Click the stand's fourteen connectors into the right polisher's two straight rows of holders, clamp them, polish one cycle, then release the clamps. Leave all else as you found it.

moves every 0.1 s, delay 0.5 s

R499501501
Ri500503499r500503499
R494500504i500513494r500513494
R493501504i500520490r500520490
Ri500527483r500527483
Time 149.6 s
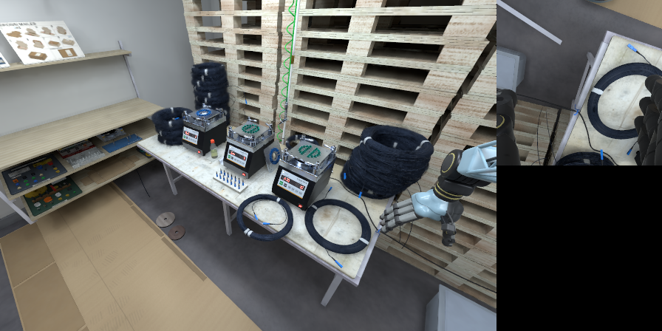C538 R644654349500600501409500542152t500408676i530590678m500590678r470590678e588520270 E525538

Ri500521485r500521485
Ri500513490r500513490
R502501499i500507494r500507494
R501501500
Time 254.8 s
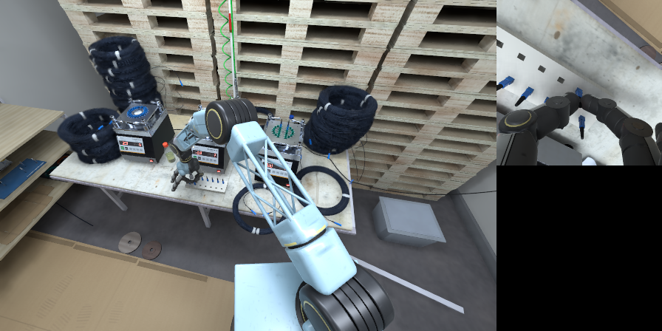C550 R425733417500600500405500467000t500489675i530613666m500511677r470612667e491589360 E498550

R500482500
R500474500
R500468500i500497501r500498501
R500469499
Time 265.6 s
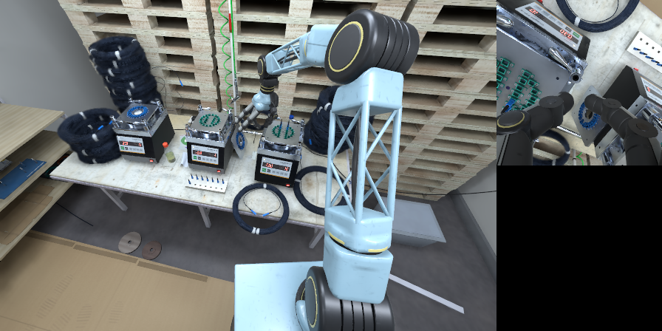C550 R519656443494600499404494473013t500481676i530623659m500517678r470624657e558540346 E498550

R450519476500499499500
R450525480500499499500
R451531486
R454535490500499500500
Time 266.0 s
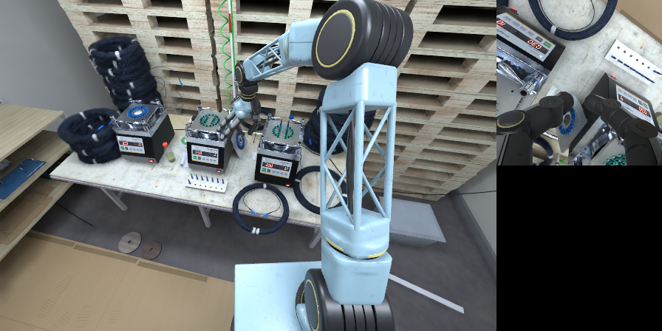C550 R499657430496600499404496472013t500481676i530623659m500517678r470624657e549534340 E498550

R455539494
R457542497501499499500
R459544499501499499500
R459544500
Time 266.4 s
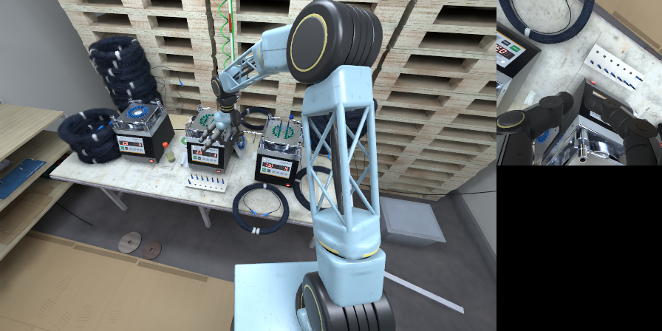C550 R478664420497600499404497471013t500481676i530622659m500517678r470624657e538535339 E498550

R459544500501499500500
R459544499501499500500
R459544499
R460543500501499500500
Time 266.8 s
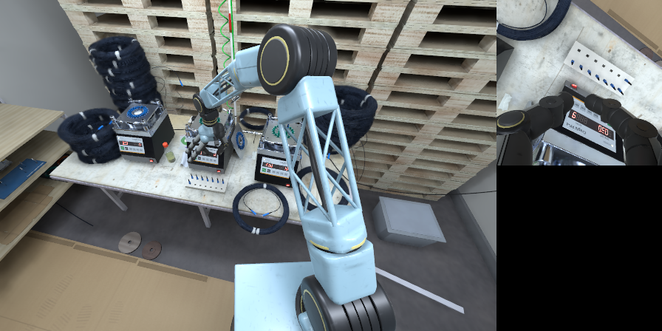C550 R460680418499600499405498470013t500481676i530622659m500517678r470624657e525544346 E498550

R460543500
R459544500501499500500
R462541500
R467536500
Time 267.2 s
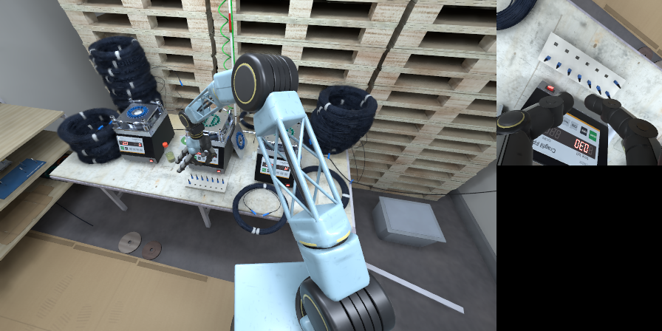C550 R444698418500600499405499469013t500481676i530622659m500517678r470624657e512558353 E498550

R475527500
R483519500
R491511501
hold
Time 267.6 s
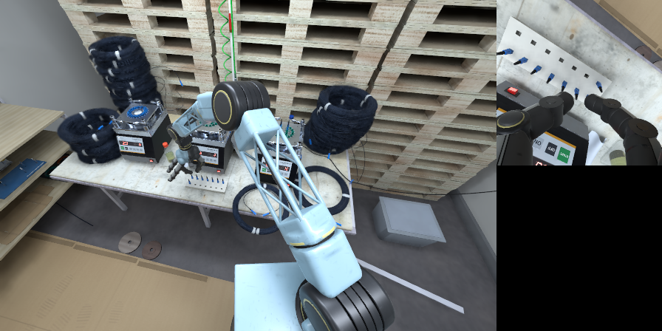C550 R427715418500600499405500467013t500481676i530622659m500517678r470624657e498575357 E498550

hold
hold
hold
hold
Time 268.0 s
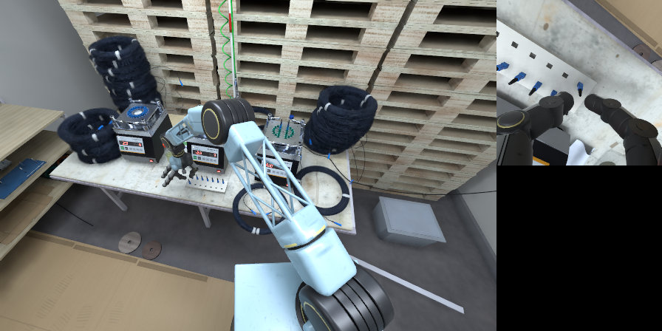C550 R418725418500600499405500467013t500481676i530622659m500517678r470624657e489587358 E498550

R500506500
R500512500
R501517500
R501518500
R501514500
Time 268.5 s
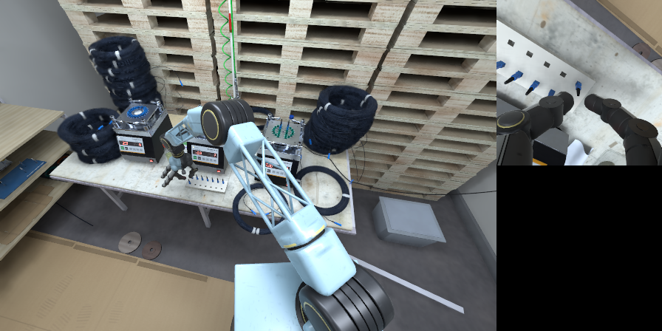C550 R417725418500600500405500467013t500481676i530622659m500517678r470624657e488588358 E498550

R500510500
hold
hold
hold
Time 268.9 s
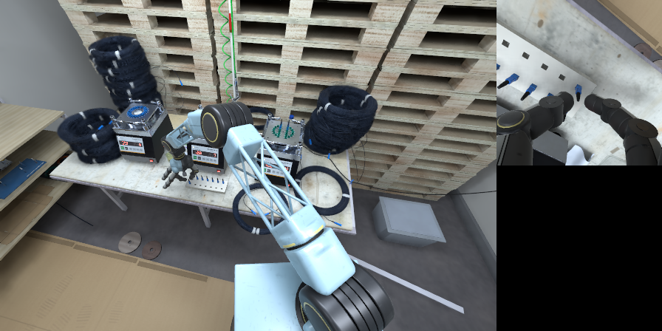C550 R418730418500600500405500467013t500481676i530622659m500517678r470624657e488591359 E498550

hold
R500500501
hold
hold
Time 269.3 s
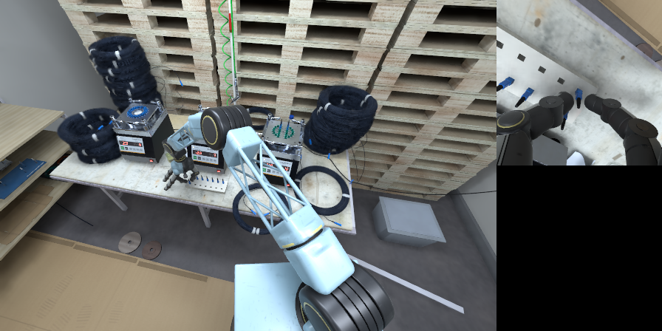C550 R418733418500600500405500467013t500481676i530622659m500517678r470624657e487594359 E498550

hold
hold
R500502499
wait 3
Rt500502500i500502498m500499500
Rt500505500m500495500
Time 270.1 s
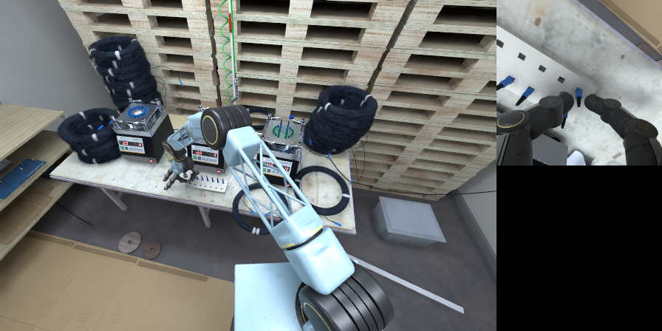C550 R417733418500600500405500467013t500481676i530622659m500517678r470624657e487593359 E498550

hold
Rt500505500m500495500
Rt500505500m500495500
Rt500505500m500495500
Rt500502499m500497498
Rt500505497i500500499m500490495r500495504
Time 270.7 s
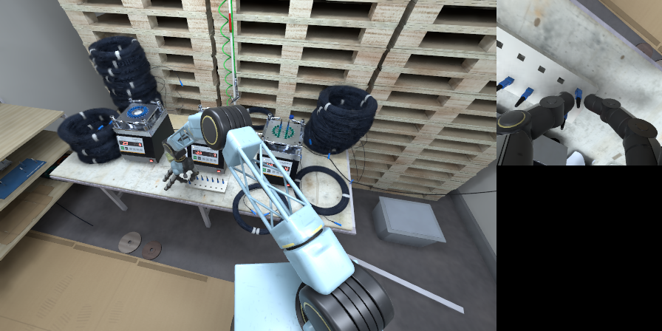C550 R417733418500600500405500467010t500482676i530622660m500515678r470624657e487594359 E498550

Rt500509495i500496503m500484492r500493506
Rt500510495i500493505m500483492r500492506
Rt500510495i500494504r500492506
Rt500510496i500497502r500492506
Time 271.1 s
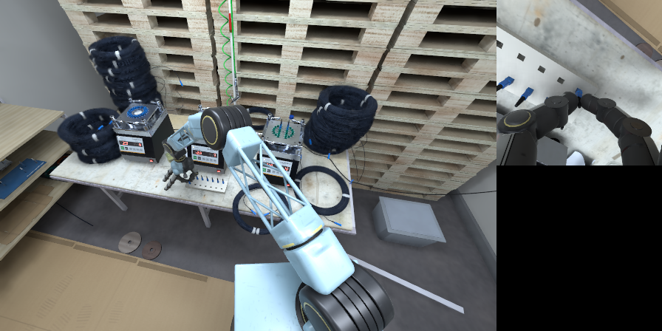C550 R417733418500600500405500467001t500487676i530621660m500511679r470624657e487594359 E498550

Ri500499500r500492505
Rr500492505
Rr500492505
Rr500492505
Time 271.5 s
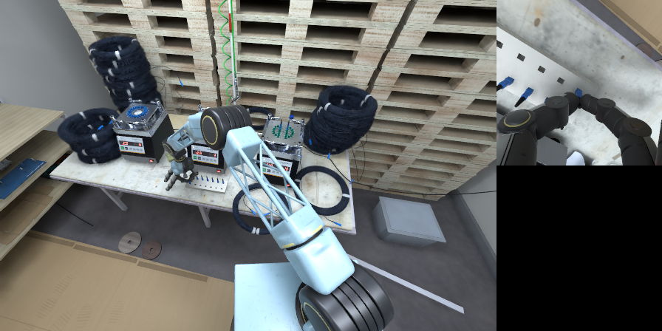C550 R417733418500600500405500467000t500488675i530613667m500510677r470618662e487594359 E498550

R500498500i500505497r500492504
R500494500r500493503
R500486500r500494503
R501478500
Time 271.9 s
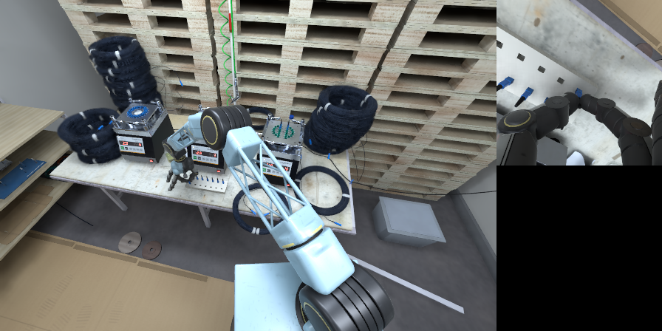C550 R417733418500600500405500467000t500488675i530604673m500510677r470609669e487594359 E498550

R501471500
R501468500
R500474500
R500486500
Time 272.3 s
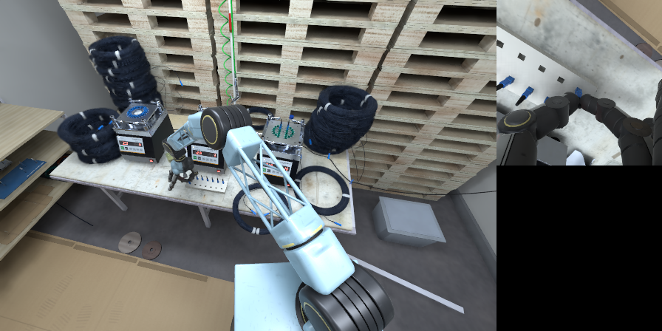C550 R417732418500600500405500467000t500488675i530605672m500510677r470598675e487593359 E498550

hold
hold
hold
R508494500
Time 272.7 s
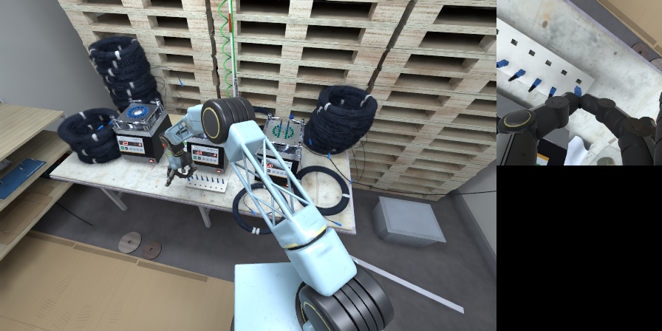C550 R417721418500600500405500467000t500488675i530607671m500510677r470595676e489585358 E498550

R517486500
R529475500501500501500
R537469499501500501500
R543463500502500501500
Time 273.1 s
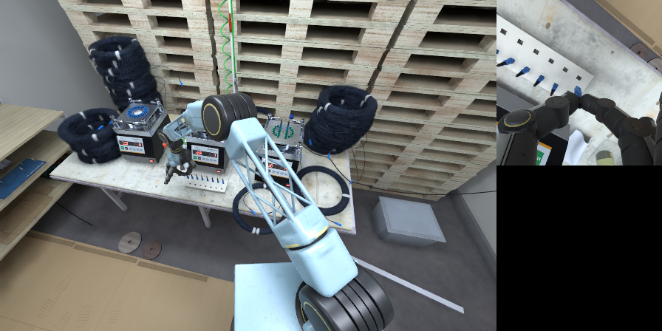C550 R418718418500600500405500467000t500488675i530607671m500510677r470595676e490583357 E498550

R546461499501501501500
R547460499501501502500
R547461499501501502500
R546461499502500502500
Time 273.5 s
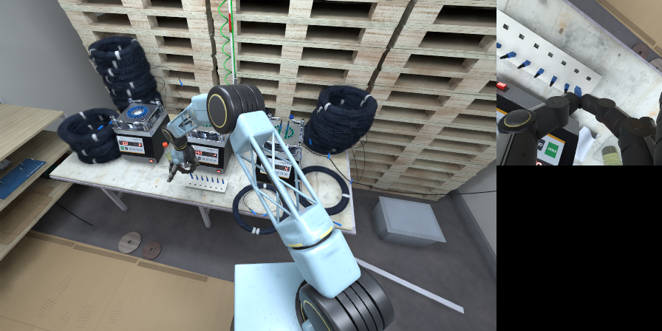C550 R423712418499600500406500467000t500488675i530607671m500510677r470595676e495576356 E498550

R546461499502501502500
R546461499502501502500
R547461499502501502500
R546461499502501502500
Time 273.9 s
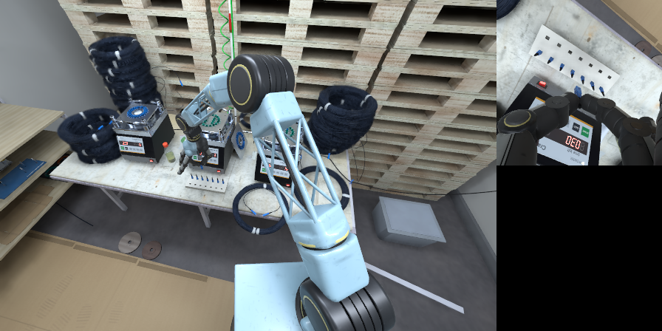C550 R444695418496600504405498468000t500488675i530607671m500510677r470595677e509558352 E498550

R547462500502501502500
R549464503502501502500
R551468507502500502500
R552473511502500502500
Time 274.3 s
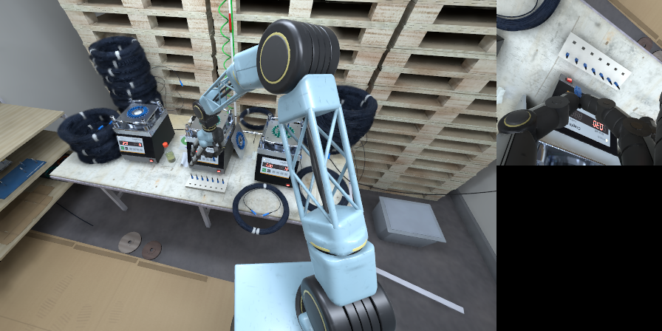C550 R460681417494600507405496469000t500488675i530607671m500510677r470595677e525542344 E498550

R554478514502501502500
R555484519502501502500
R555488523502501502500
R554495527502501502500
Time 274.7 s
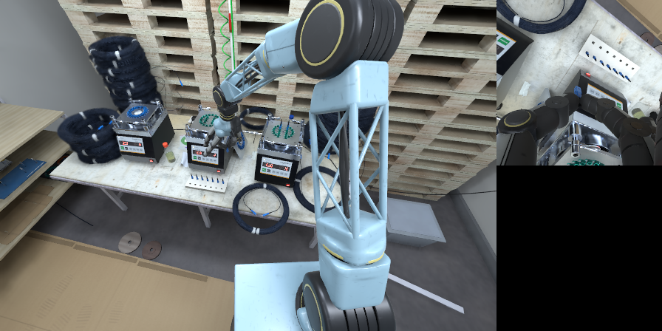C550 R481663418490599512405494470000t500488675i530607671m500510677r470595677e540530333 E498550

R554499529503501502500
R553502530503501502500
R553503530503501502500
R552504531502501502500
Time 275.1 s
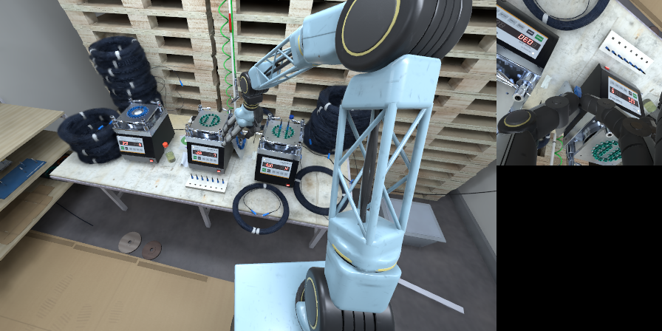C550 R503654424487598515405492470000t500488675i530607671m500510677r470595677e552524326 E498550

R552506531502501502500
R551511530502500502500
R549517528503500502500
R542521524
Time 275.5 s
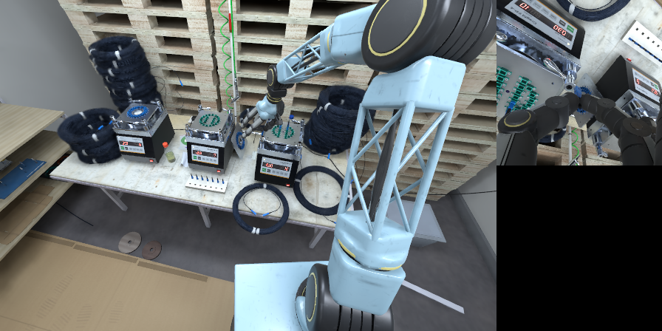C550 R525653436484597519405490471000t500488675i530607671m500510677r470595677e564526328 E498550

R532520518502501501500
R519515511
R510509506
R504504503
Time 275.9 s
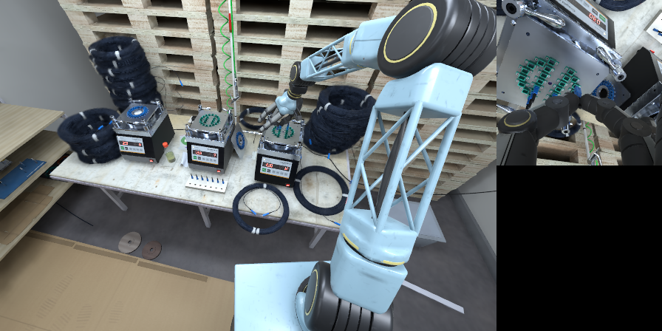C550 R545656448482596521405488471000t500488675i530607671m500510677r470595677e576532334 E498550

hold
hold
hold
hold
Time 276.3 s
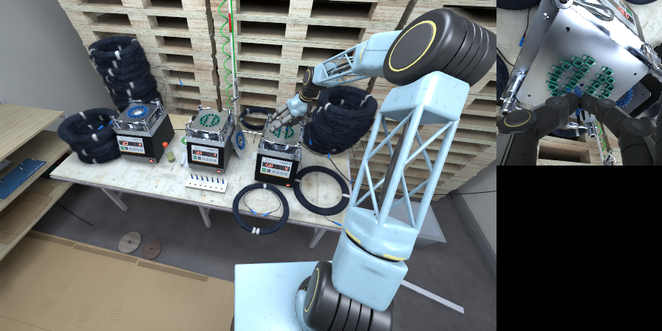C550 R557663454480595523405487471000t500488675i530607671m500510677r470595677e584539339 E498550

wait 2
R500504499501499501500
R501507499
R502507498500499501500
R501504498
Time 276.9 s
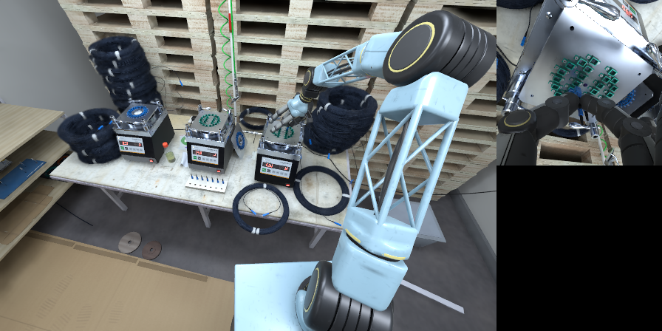C550 R558663455481595524405488472000t500488675i530607671m500510677r470595677e585540340 E498550

R501502497
R501502497
R502502497
hold
R499501501496500498500
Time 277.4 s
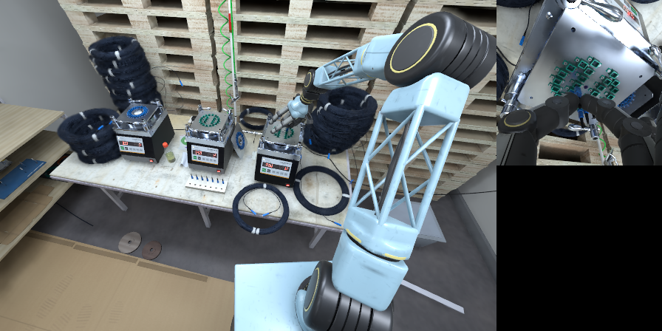C550 R558665455480595524405487471000t500488675i530607671m500510677r470595677e586541340 E498550

R497501505491500495500e480506514
R495501508488500493500
R495502509487500493500
R496501509487500493500
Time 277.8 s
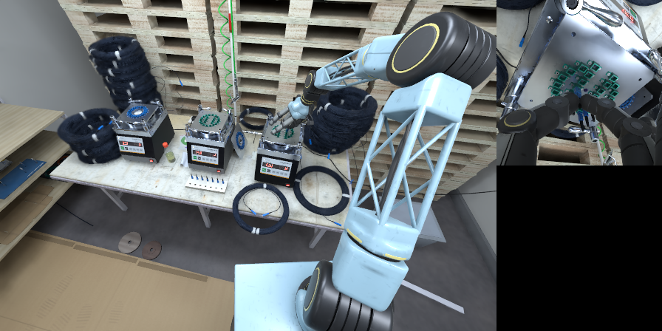C550 R558665454479595524405487470000t500488675i530607671m500510677r470595677e587540340 E498550

R496502508487500493500
R496502506492501495500
hold
hold
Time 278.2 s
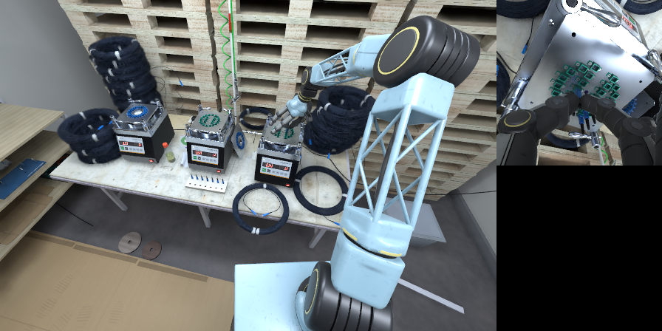C550 R558666454483597517405488471000t500488675i530607671m500510677r470595677e581543344 E498550

R500501499500500500500
hold
R499503500
R501506500
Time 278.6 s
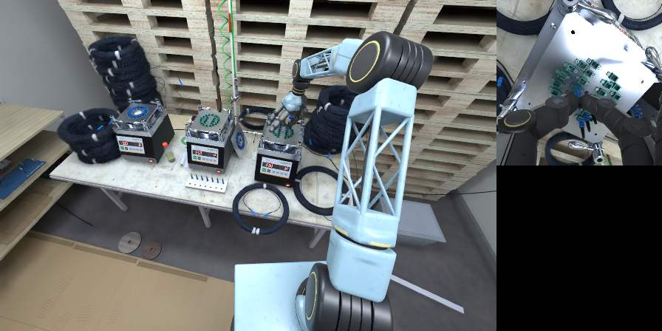C550 R556666457492600499404492473000t500488675i530607671m500510677r470595677e574551353 E498550

R500510501
R500511500
R500512500
R501513499
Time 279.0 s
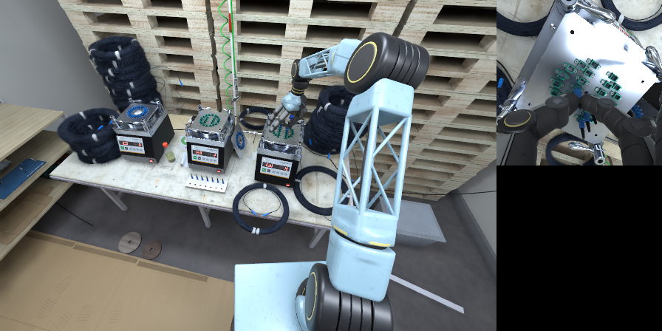C550 R556666457493600498404492473000t500488675i530607671m500510677r470595677e574551354 E498550

R500513500
hold
R500506500
R500504500
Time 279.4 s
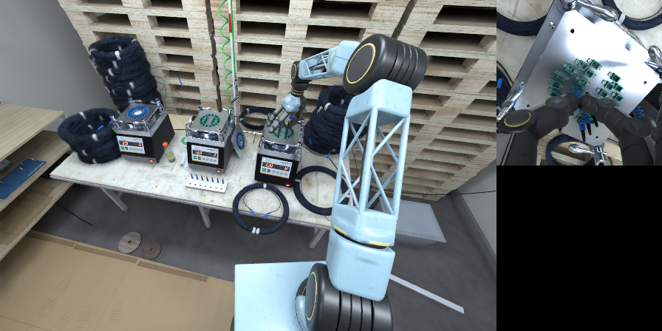C550 R556668458493600499404492473000t500488675i530607671m500510677r470595677e574552355 E498550

R500502500
R500499500
R500498500
hold
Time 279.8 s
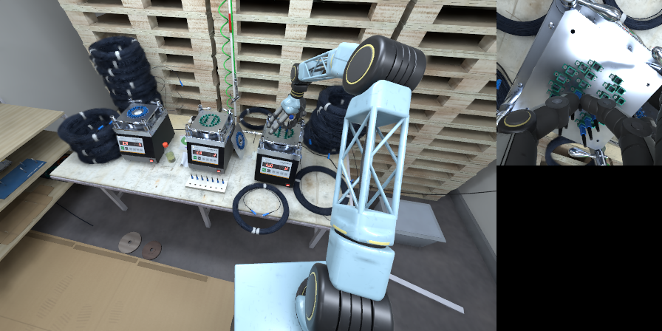C550 R556670458493600499404492473000t500489675i530607671m500510677r470595677e574553355 E498550

hold
R500500500t500505498m500492497
Rt500501500m500500499
R500501500t500499500m500501500
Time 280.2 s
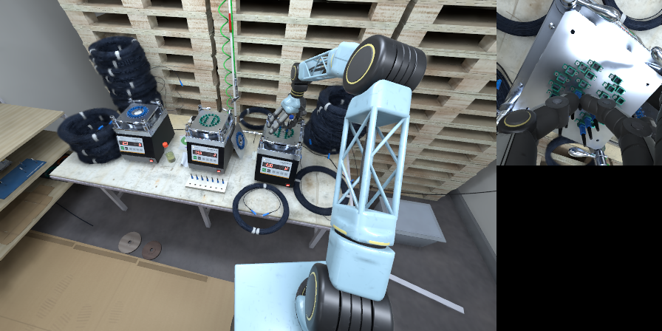C550 R556669458493600498404492473000t500488675i530607671m500510677r470595677e574552355 E498550

R500501500
Rt500499500m500500499
Rt500499500m500501500
Rt500496500m500504500
Rt500495499
Ri500504497m500502500r500507497
Rt500498500i500508495m500501500r500517491
R500497500i500506496m500501500r500518489
R500490500t500499501i500511491r500515490
R498480497i500509493r500513490
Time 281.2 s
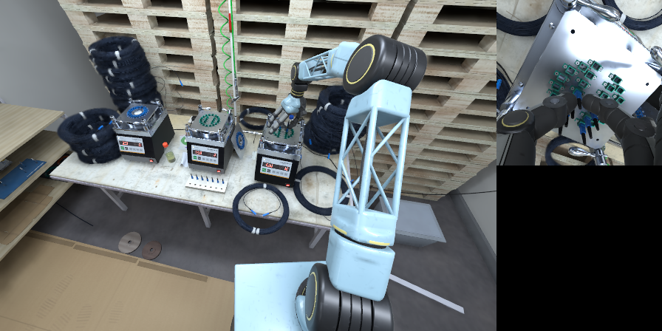C550 R556669458493600498404492473007t500484676i530607671m500514678r470595677e574552355 E498550

R494471493i500509492r500511492
R484472484i500506495r500507494
R472482472500499500500i500503497r500503497
R463493462500499499500i500504496r500502498
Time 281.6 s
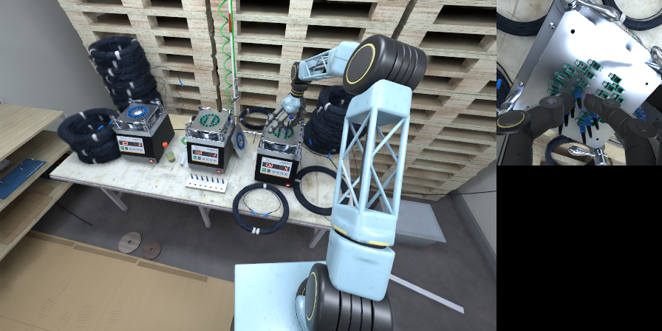C550 R556669458493600498404492473011t500481675i530612667m500516678r470609669e574552355 E498550

R460498459r500505496
R459499459499499499500i500504496
R460499460499499499500i500503497r500502498
R460500460
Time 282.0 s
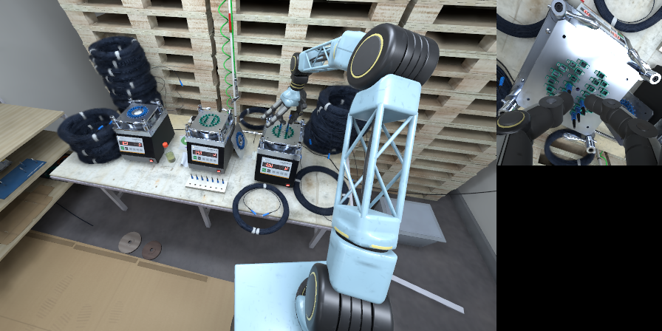C550 R554659455492600499404492473013t500481676i530621660m500516678r470623658e572546350 E498550

R459503461500499499500
R457509464
R456516468500499499500i500503497
R456524474
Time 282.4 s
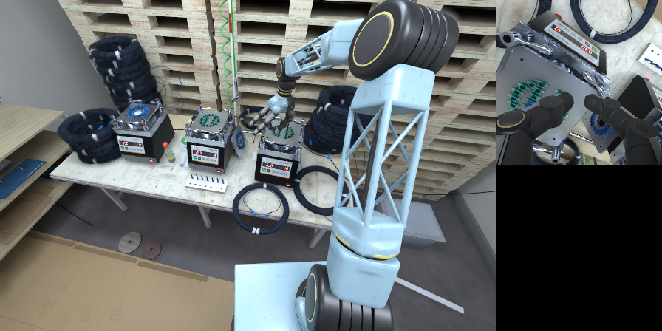C550 R538656440494600499404494472013t500481676i530621660m500516678r470625657e566535340 E498550

R458530479500499499500
R460537487i500503497
R462542493500499499500
R465546498500499499500i500503497
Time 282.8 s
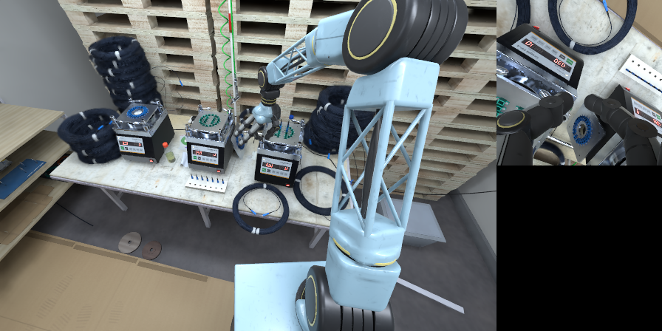C550 R519658423495600499404495471013t500481676i530620661m500516678r470624657e558528332 E498550

R468548502i500506494
R469548503501499499500
R470548504
R469548504501499500500
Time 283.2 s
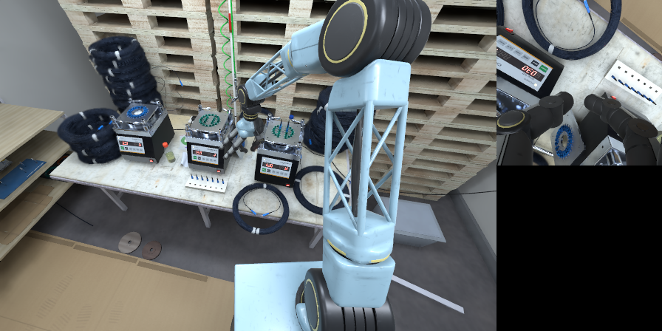C550 R502671415497600499405497470013t500481676i530619662m500516678r470624657e550530335 E498550

R469549504501499500500
R470548505501499499500
R470548504
R471545504501499500500
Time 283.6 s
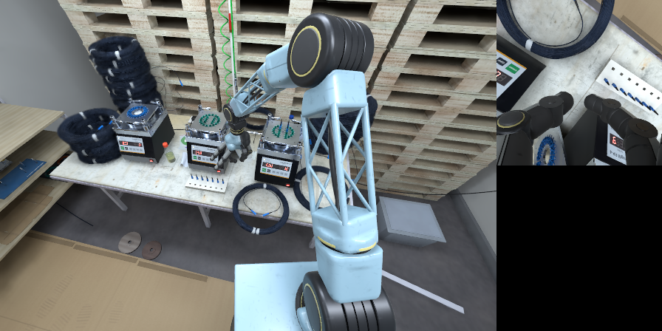C550 R489690415499600499405499469013t500481676i530619662m500516678r470624657e539541346 E498550

R475540504
R481530503
R488520502
R493511501
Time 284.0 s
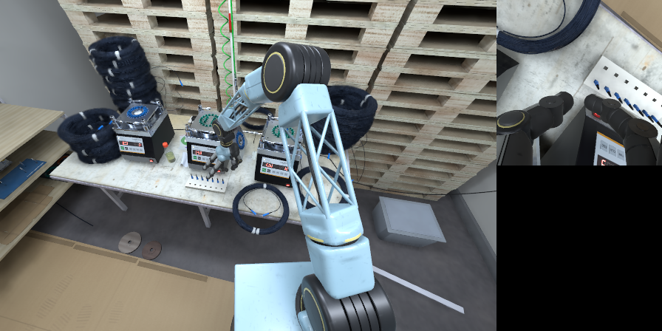C550 R477709417500600499405500468013t500481676i530619662m500516678r470624657e528554356 E498550

R498505501
hold
hold
hold
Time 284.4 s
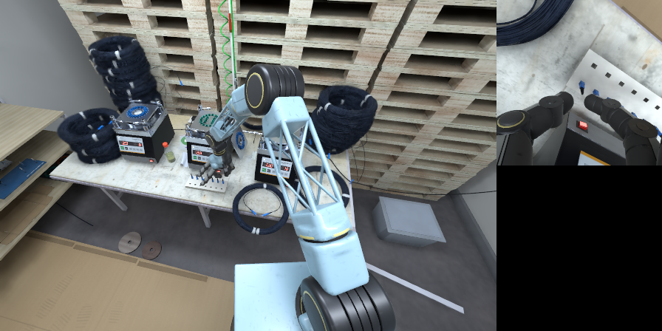C550 R468723418500600499405500467013t500481676i530619662m500516678r470624657e518567362 E498550

hold
R500506500
R500511500
R500517500
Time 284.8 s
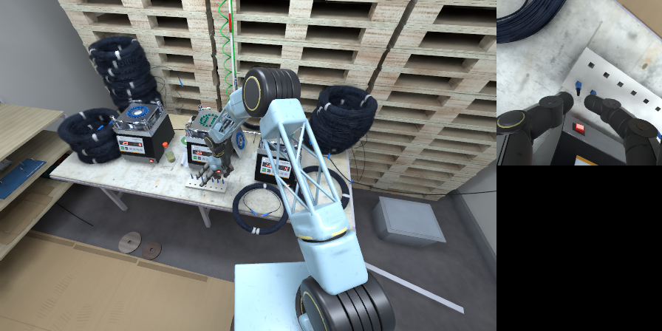C550 R466725419500600500406500467013t500481676i530619662m500516678r470624657e517569363 E498550

R500519500
R500515500
R500509500
R500504500
hold
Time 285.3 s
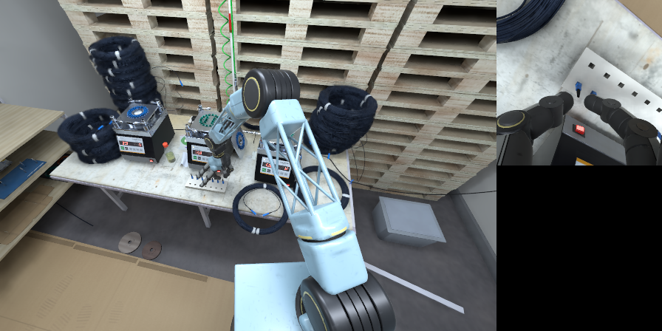C550 R466727419500600500406500467013t500481676i530619662m500516678r470624657e516571363 E498550

hold
hold
R500501499
hold
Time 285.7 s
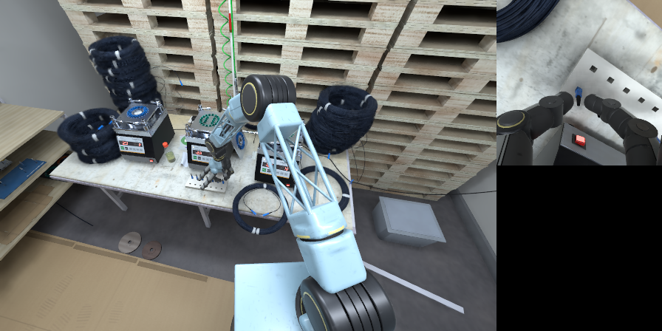C550 R466733419500600500405500467013t500481676i530619662m500516678r470624657e515575365 E498550

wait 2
Rt500504500m500498501
Rt500506500m500496501
Rm500495500
Rt500506500m500494500
Rt500506500m500494500
Rt500501499m500498499
Rt500504498i500505496m500492496r500498502
